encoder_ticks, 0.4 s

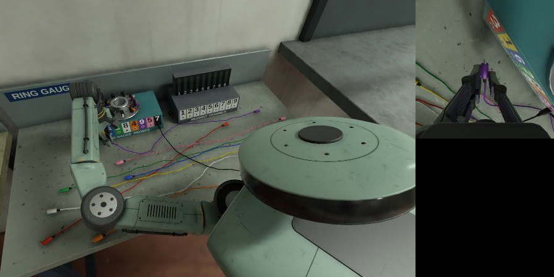R joints -49 107 78 83 -107 -100 -58, 779 36 81, 3 -5 -100, 35 -94 6, 13. Torso joints 583. Base. Camera 168 288 792, 34 -55 -76, -80 -60 8
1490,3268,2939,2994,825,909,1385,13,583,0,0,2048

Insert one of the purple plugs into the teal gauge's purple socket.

1542,3256,2893,3104,818,871,1620,0,583,0,0,2048
